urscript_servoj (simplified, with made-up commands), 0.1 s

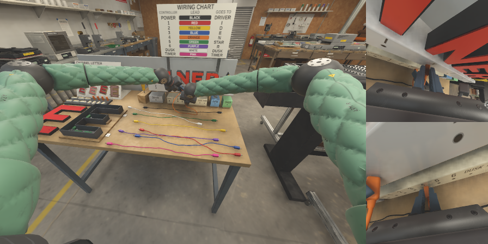R joints 101 16 -114 86 -120 49 -86, 960 101 911, 64 19 -75, 0 -97 -24, 12. L joints 102 44 -107 97 -106 33 -101, 960 141 1010, 64 -44 -63, 0 -82 57, 12. Torso joints 601. Base. Head 8 38. Camera 149 15 1372, 77 11 -63, 14 -99 0
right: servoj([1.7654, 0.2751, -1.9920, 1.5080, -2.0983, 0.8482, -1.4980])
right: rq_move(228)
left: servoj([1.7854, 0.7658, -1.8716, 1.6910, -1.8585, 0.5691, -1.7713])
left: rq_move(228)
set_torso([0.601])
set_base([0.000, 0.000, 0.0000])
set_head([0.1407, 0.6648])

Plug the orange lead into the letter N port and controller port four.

right: servoj([1.7641, 0.2743, -1.9926, 1.5100, -2.1124, 0.8480, -1.4882])
right: rq_move(204)
left: servoj([1.7838, 0.7671, -1.8706, 1.6942, -1.8797, 0.5716, -1.7489])
left: rq_move(204)
set_base([0.000, 0.000, -0.0002])
